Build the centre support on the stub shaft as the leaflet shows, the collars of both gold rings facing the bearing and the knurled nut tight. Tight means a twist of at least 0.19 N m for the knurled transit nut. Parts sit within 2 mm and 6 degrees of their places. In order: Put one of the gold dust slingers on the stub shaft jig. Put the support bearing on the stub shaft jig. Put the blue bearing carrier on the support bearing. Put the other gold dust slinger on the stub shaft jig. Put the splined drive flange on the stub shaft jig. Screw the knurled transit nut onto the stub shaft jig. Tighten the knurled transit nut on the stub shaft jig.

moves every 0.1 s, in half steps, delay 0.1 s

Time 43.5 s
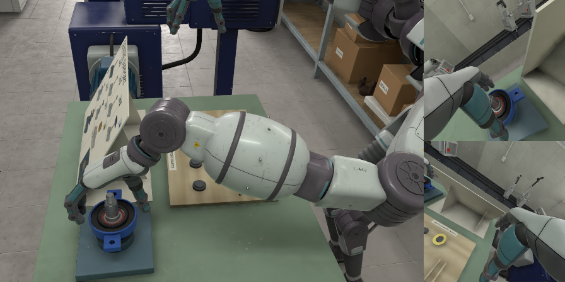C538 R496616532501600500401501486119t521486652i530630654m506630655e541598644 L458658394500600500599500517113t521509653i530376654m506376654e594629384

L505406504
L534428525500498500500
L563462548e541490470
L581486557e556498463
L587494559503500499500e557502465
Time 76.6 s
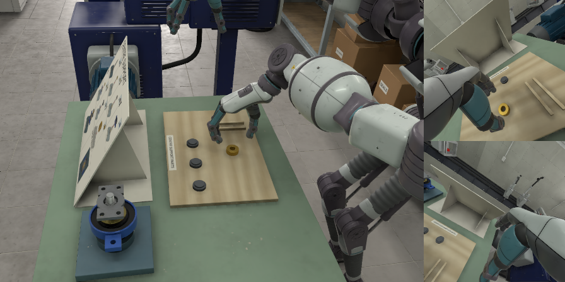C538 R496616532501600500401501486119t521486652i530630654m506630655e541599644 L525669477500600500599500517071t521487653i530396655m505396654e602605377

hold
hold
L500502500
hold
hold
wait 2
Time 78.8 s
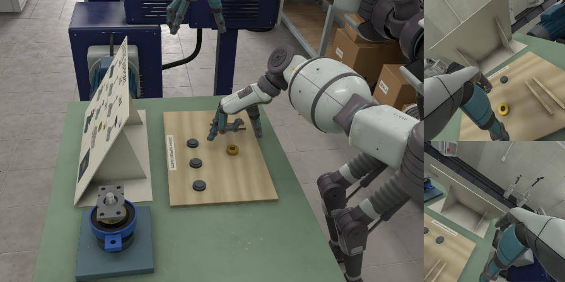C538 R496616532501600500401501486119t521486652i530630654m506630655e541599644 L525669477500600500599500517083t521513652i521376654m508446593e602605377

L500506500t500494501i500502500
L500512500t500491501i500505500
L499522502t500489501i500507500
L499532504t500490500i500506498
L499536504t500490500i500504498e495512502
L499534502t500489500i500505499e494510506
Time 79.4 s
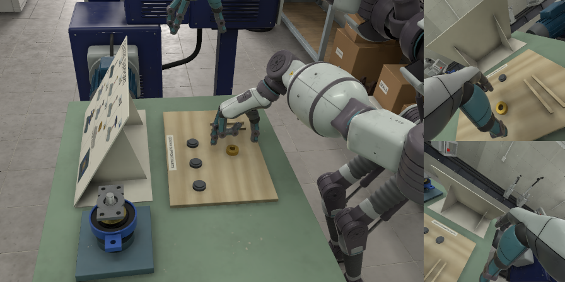C538 R496616532501600500401501486119t521486652i530630654m506630655e541599644 L525674477500600500599500517064t521501653i522387656m508446593e602608377

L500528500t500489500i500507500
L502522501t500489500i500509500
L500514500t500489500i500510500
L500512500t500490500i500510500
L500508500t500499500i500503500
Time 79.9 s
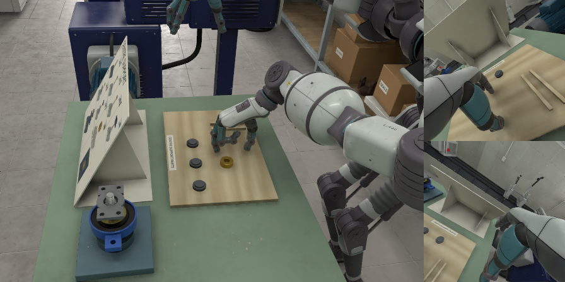C538 R496616532501600500401501486119t521486652i530630654m506630655e541598644 L525681477500600500599500517042t521484653i522398655m508446593e601610377

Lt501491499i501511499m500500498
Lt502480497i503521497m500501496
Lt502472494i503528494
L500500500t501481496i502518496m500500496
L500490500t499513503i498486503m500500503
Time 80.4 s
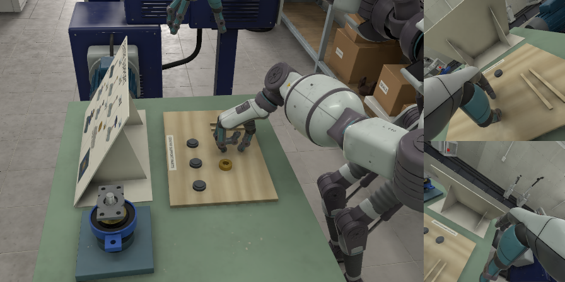C538 R496616532501600500401501486119t521486652i530630654m506630655e541599644 L525682477500600500599500517007t523462650i524423651m508446589e601611377

L500474500t498522505i496478505m500500503
L500468500
L503480499m500499502
Li500499500
hold
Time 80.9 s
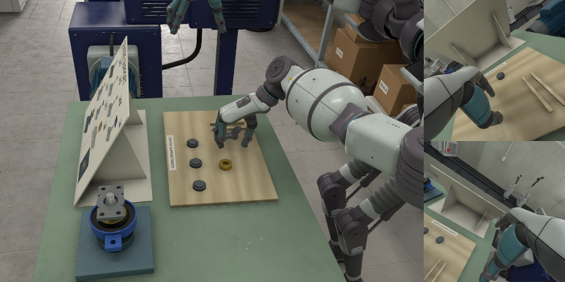C538 R496616532501600500401501486119t521486652i530630654m506630655e541598644 L525676477500600500599500517030t521477653i522407655m508446591e601609377

hold
L500492500
L500478500
L505468498497504501500
L513464494491508501500
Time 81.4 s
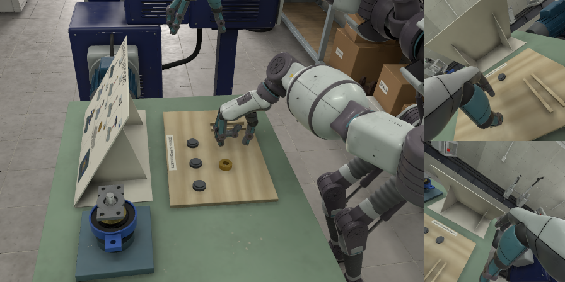C538 R496616532501600500401501486119t521486652i530630654m506630655e541598644 L525673477500600500599500517031t521478653i522407655m508446593e602608377

L513472492485516501500
L510484495480522501500
L511496498476526502500e495482502
L514500497474528501500
L515500495474528501500
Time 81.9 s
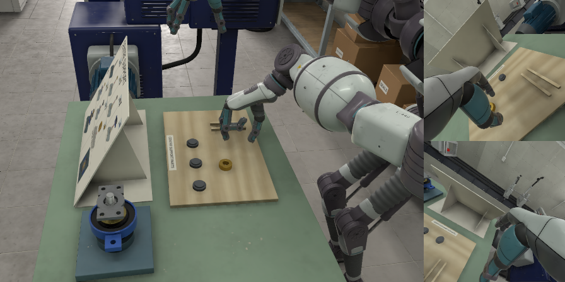C538 R496616532501600500401501486119t521486652i530630654m506630655e541598644 L529668475496599483600503497031t521478653i522407655m508446593e602604377

L517502493476526502500
L517502493475526504500
L517504493475528504500
L515504495478526503500
L513504494480522501500e502486501
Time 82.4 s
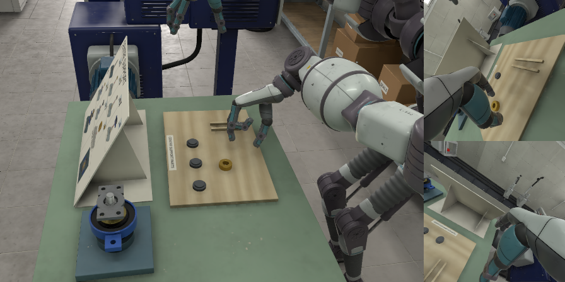C538 R496616532501600500401501486119t521486652i530630654m506630655e541598644 L533669472486592463596503471031t521478653i522407655m508446593e603602376

L510506495485516501500e499488502
L507512498e500502500
L503512499498502499500
L501506498
hold
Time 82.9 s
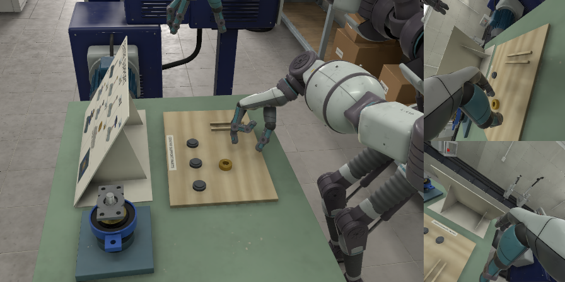C538 R496616532501600500401501486119t521486652i530630654m506630655e541598644 L535671471482588456592500462031t521478653i522407655m508446593e603601376

hold
L500500500
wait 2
L495500496505500498500
L490500492510500497500
L480498484517500493500
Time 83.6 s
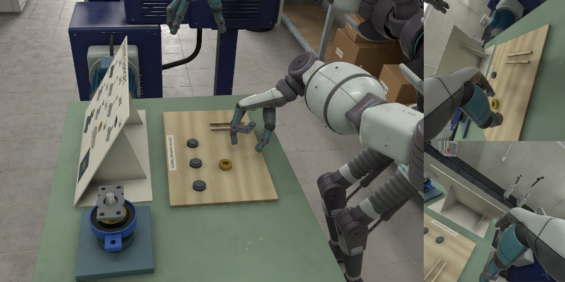C538 R496616532501600500401501486119t521486652i530630654m506630655e541598644 L534671471483589458592500462031t521478653i522407655m508446593e604601376

L472498477525500490500
L466496471530500487500
L462498469533500484500
L460496469535500485500
L461500471534500487500
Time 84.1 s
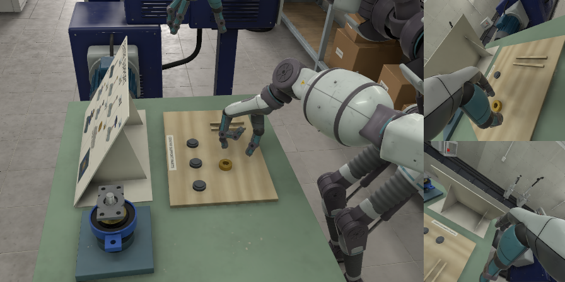C538 R496616532501600500401501486119t521486652i530630654m506630655e541598644 L526671465493598481592499462031t521478653i522407655m508446593e616602370

L468510476529500489500
L477522481522500493500
L489536490e508508496
L497544497
L499536502
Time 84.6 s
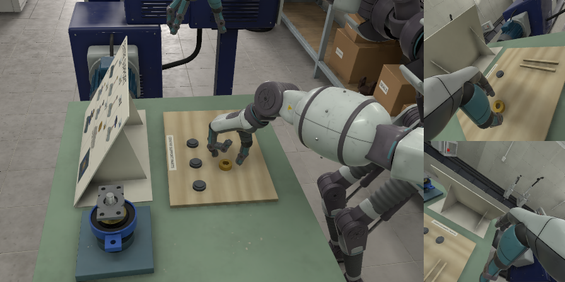C538 R496616532501600500401501486119t521486652i530630654m506630655e541598644 L520676461500600500592500462031t521478653i522407655m508446593e622604368

L502524501
L502512501
hold
hold
hold
Lt500495500i500504500
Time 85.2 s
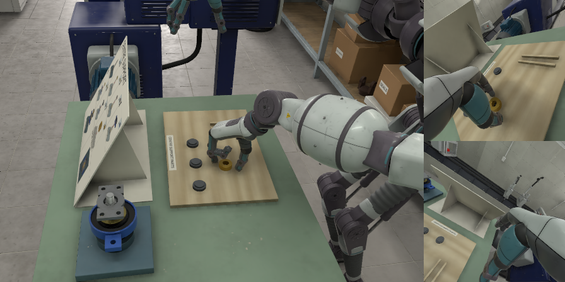C538 R496616532501600500401501486119t521486652i530630654m506630655e541598644 L520681461500600500592500462031t521478653i522407655m508446593e622606368

Lt501491500i501507500
Lt500489500i501510500
Lt500489500i501511500
Lt500498499i500503499
Lt501495498i501506498m500500498
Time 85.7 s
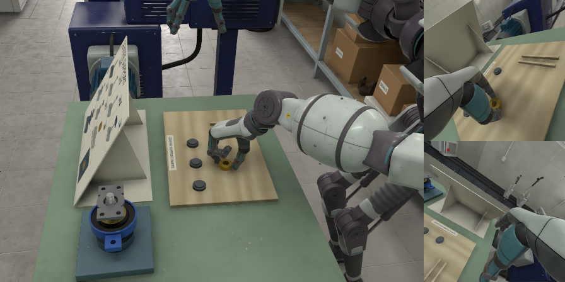C538 R496616532501600500401501486119t521486652i530630654m506630655e541598644 L520681461500600500592500462016t521467654i522415655m509446593e622606368

Lt501491497i502509497m500501496
Li501509498
Lm500500496
Lm500500496
Lm500500496
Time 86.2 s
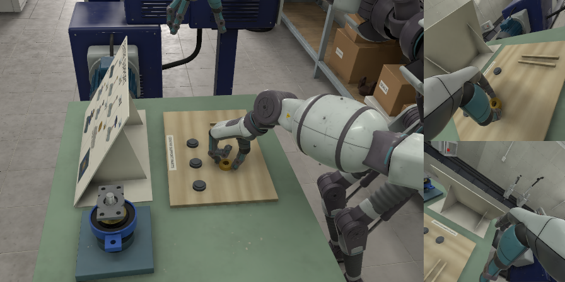C538 R496616532501600500401501486119t521486652i530630654m506630655e541598644 L520681461500600500592500462015t522467653i523416654m509446587e622606368

Lm500500496
hold
L500494500m500500496
L500484500
L498470499
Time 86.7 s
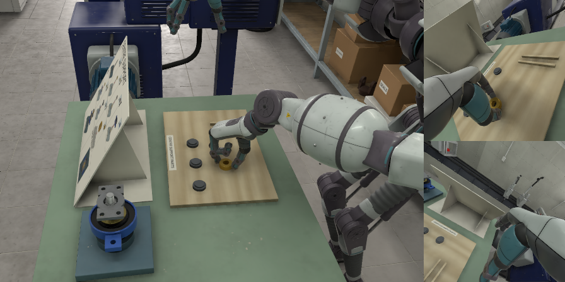C538 R496616532501600500401501486119t521486652i530630654m506630655e541598644 L520680461500600500592500462015t522466653i523416654m509446581e622606368

L498456499m500499498
L493442485500496500500
L480434461500490500500e517476495
L467436437500486500500e522474493
L462446423501484498500
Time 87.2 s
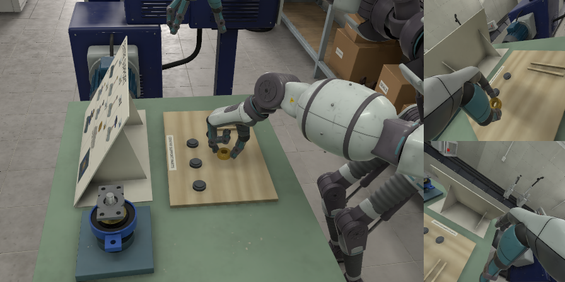C538 R496616532501600500401501486119t521486652i530630654m506630655e541598644 L517666456499600500594501466016t522466653i523416654m509445579e624602367

L458452415501480498500
L455450413498480499500
L454452415497480501500
L451452417499478502500e499484502
L449456418498478499500e493480502
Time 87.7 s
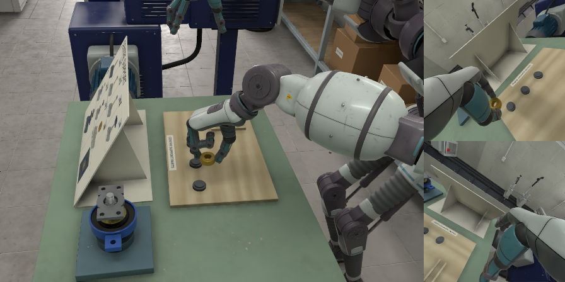C538 R496616532501600500401501486119t521486652i530630654m506630655e540599644 L506652433500600501599500483016t522466653i523416654m509445579e628599366

L444458420497476501500
L436464424497476501500
L425466430497476501500
L416474438497474501500e443482522
L410482444497474501500e435482527
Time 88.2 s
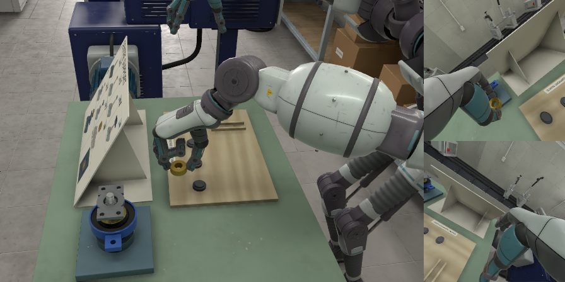C538 R496616532501600500401501486119t521486652i530630654m506630655e540599644 L489642412501600501600499506016t522466653i523416654m509445579e622595368

L406488447497480501500e432486531
L406498449e433494533
L410500450e432498535
L419504454e437504534
L438508465e452508527
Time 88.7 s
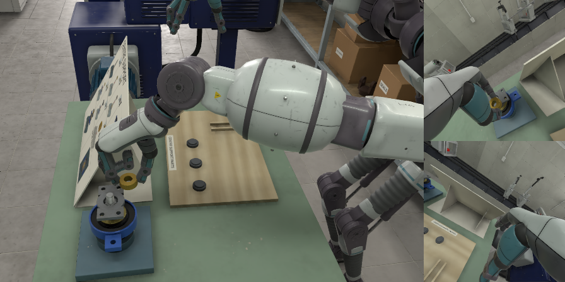C538 R496616532501600500401501486119t521486652i530630654m506630655e541598644 L464641398501600501599499517016t522466653i523416654m509445579e603592377

L464514481e473506516
L486516493
L496508499
hold
hold
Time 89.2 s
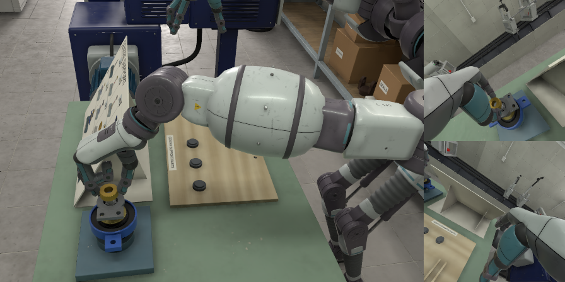C538 R496616532501600500401501486119t521486652i530630654m506630655e541598644 L457643394500600501599499517016t522466653i523416654m509445579e596594381

hold
hold
L499504504501500503500
L501508504
L501514503501500503500
L500514500
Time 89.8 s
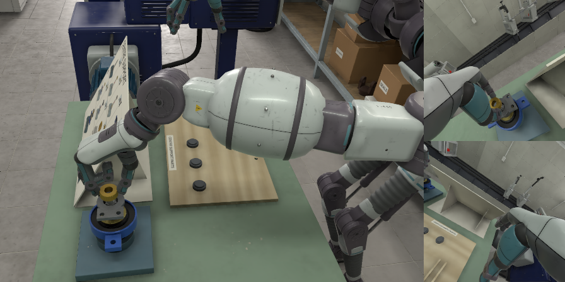C538 R496616532501600500401501486119t521486652i530630654m506630655e541598644 L457644395499600501599501517016t522466653i523416654m509445579e597594381

L500516500
L500514500
L500510500
hold
hold
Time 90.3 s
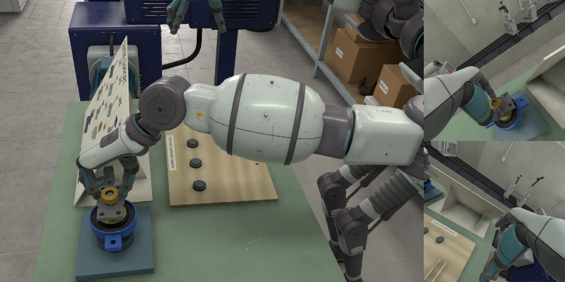C538 R496616532501600500401501486119t521486652i530630654m506630655e541598644 L457647395498600501599502517016t522467653i523416654m509445579e597596380

hold
L498500499
hold
hold
hold
L500500500
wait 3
L500504500498500499500t500494499i501506499m500499500
L503506499497500497500t500498500i500502500m500499500
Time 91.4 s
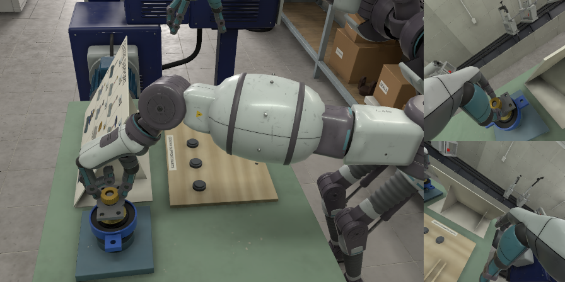C538 R496616532501600500401501486119t521486652i530630654m506630655e541598644 L457647395498600501599501517016t522467653i523417654m509445579e597596380

L517504500t500501500i500499500m500501500
L528504504m500501500
L529504519t500502500i500502499
L524506534t500502500
L526506535t500504500i501510499
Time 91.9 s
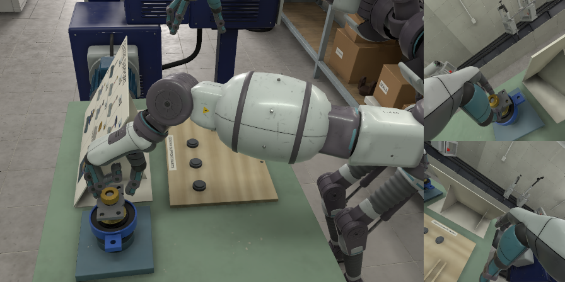C538 R496616532501600500401501486119t521486652i530630654m506630655e541598644 L461647398499600500599501517024t522468653i521402655m509445579e600596379

L533506520t500505500i501512499
L537504496i501511498
L536502477t500502500i500508499e534496482
L526502458
L512502449i499499500
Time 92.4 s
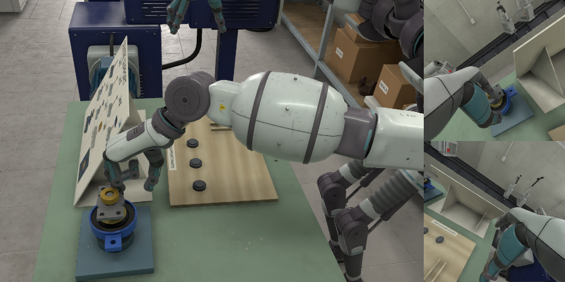C538 R496616532501600500401501486119t521486652i530630654m506630655e541598644 L469647399499600500599501516021t522473653i523418653m509445579e606596375

L494504451i498495500
L480504461i498493501
L470504483i498492501
L466502500i498491501
L467502522i498492501
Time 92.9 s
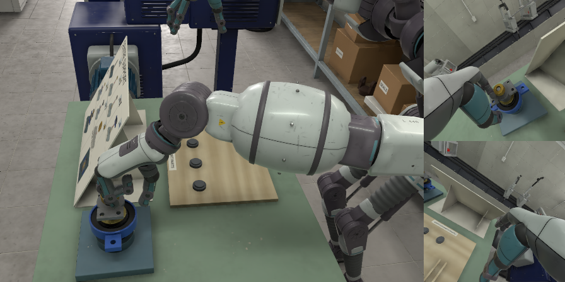C538 R497616532501600500401501486119t521486652i530630654m506630655e541598644 L466648390500600500599500517023t522473653i523415653m509445579e606597375

L473502539i498494501e470492517
L486500557e483492511
L502498560i500505500e494490504
L520498544i501511499e513496494
L532498522i501513499
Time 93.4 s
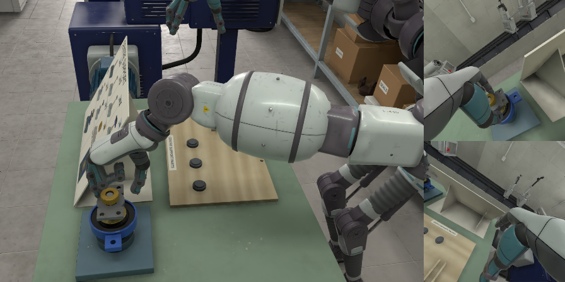C538 R496616532501600500401501486119t521486652i530630654m506630655e541598644 L462648400500600500598500517030t522473653i521401655m509445579e600595378

L537498496i501512499
L534504476i501510499
L524502458i500506499
L512504449
L496504452i498496500
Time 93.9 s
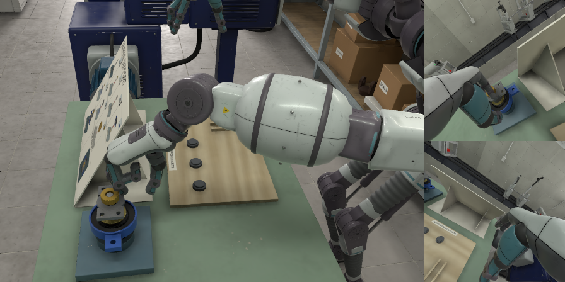C538 R497616532501600500401501486119t521486652i530630654m506630655e541598644 L470647397499600500599501516021t522473653i524419653m509445579e607596375

L482506462i498493501
L471502481i498493501e479494511
L466502500i498492501
L466500524i498492501
L472500541i498493501
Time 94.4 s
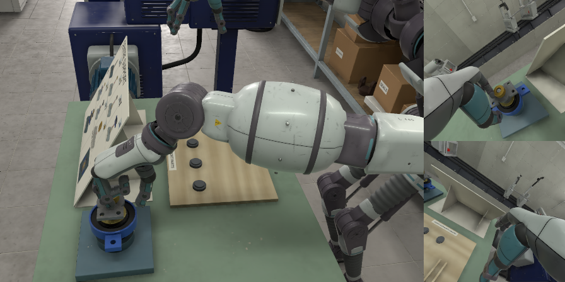C538 R496616532501600500401501486119t521486652i530630654m506630655e540599643 L464648390500600500598500518024t522473653i522412654m509445579e604596376

L486500557
L502500558i500505499
L520500544i500511499
L532500522i501513499
L537500496i501512499e531492484
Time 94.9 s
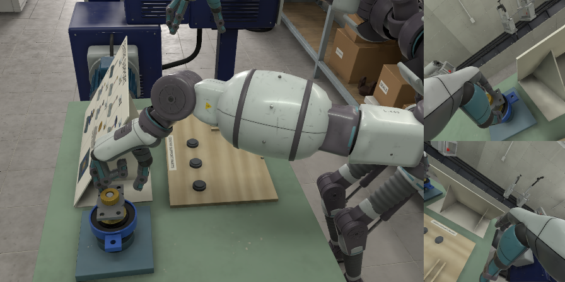C538 R496616533501600500401501486119t521486652i530630654m506630655e541599644 L463648402500600500599500517028t522473653i521405654m509445579e600596378

L534502476i500509499e534498482
L526502458e531502484
L514504450
L494502451i498496500
L480504461i498494501
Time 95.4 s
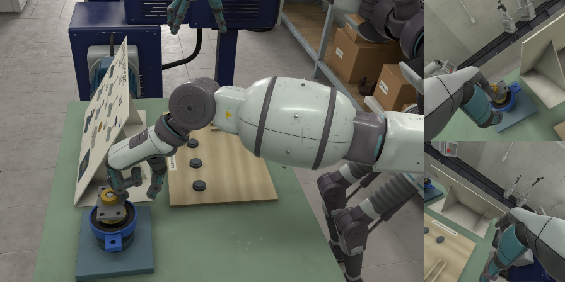C538 R497616532501600500401501486119t521486652i530630654m506630655e541599644 L470648394499600500599501517021t522473653i523418653m509445579e608596374

L470502483i498493501
L468500499i498493501
L477500504i498494501
Li498494500
hold
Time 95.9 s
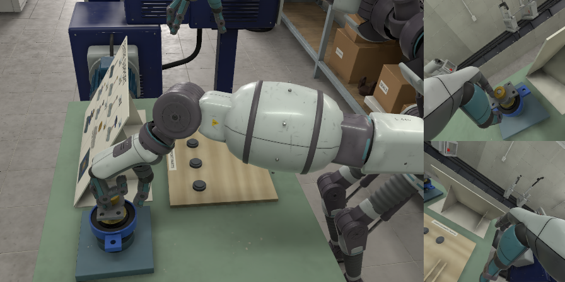C538 R496616532501600500401501486119t521486652i530630654m506630655e540599644 L464648390500600500598500517025t522473653i522410654m509445579e603596376

hold
hold
L497500508i499501500
L490500522
L484500539i499502500
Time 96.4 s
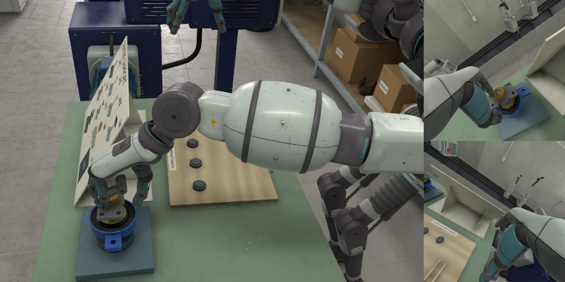C538 R496616532501600500401501486119t521486652i530630654m506630655e541599644 L463648390500600500598500518026t522473653i522407654m509445579e603596377

L489500554i499505500e486490510
L503500556i500510499
L520498544i501514499
L534500523i501515498
L539498497i501513498
